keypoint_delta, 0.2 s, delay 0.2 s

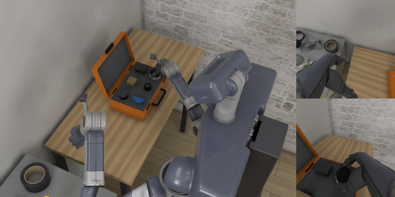R 56 1398 1347, -49 84 23, 43 0 90, 52, tips 15 12 125, 24 78 126, 7 80 125, -10 43 56, -22 42 51. L -212 1184 817, 28 81 52, 90 -40 14, 96, tips 15 12 123, 21 -106 124, 4 -106 125, -13 -107 122, -28 -104 102. Base. Camera 2324, 1 77 64, 100 -1 0

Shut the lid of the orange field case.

R486442509502505465502504508t500491500i500513500m500510500r500497505l501498506 L500500499501500501501499501 B500500500
